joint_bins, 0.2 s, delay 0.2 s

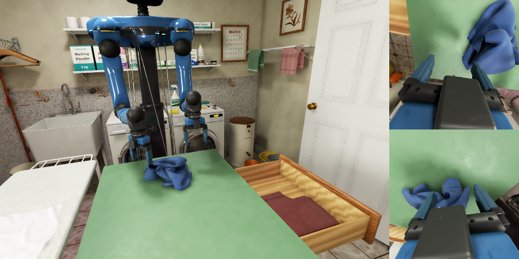R joints -13 13 92 0 -105 61, 503 -121 269, 0 0 -100, -75 -66 0, 91. L joints -8 6 108 0 -109 8, 477 161 310, 8 0 -100, -1 -100 0, 92. Torso joints 790. Base. Camera 1389 -111 697, -91 27 -32, 29 95 -4

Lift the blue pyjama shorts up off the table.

126 128 117 128 139 150 247 128 128 128 128 128 128 249 128 128 128 128
